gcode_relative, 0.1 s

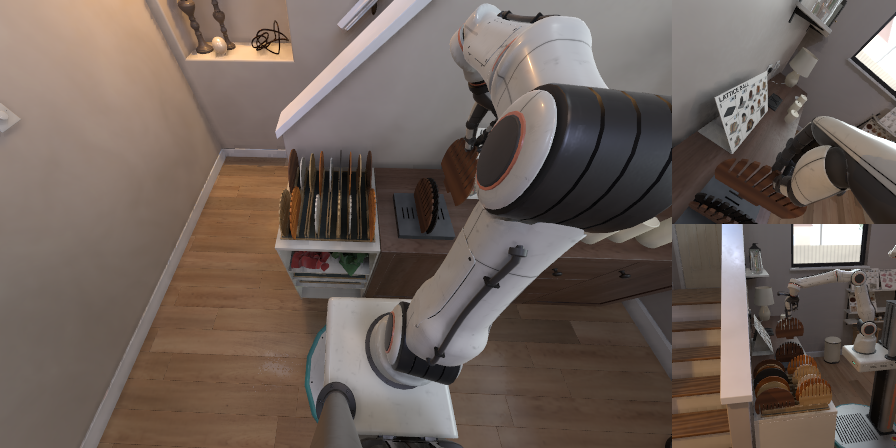R 578 -235 381, 0 1 -100, -1 -100 -1, 0, tips 21 56 177, 33 77 178, 9 77 178, -14 60 80, -31 60 73. Base. Camera 11 158 811, 54 2 -84, 3 -100 0

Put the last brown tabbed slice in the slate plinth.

G91 G1 X3.5 Y0.8 Z-18.4 A0.0 B-0.2 C-0.2 S0.0
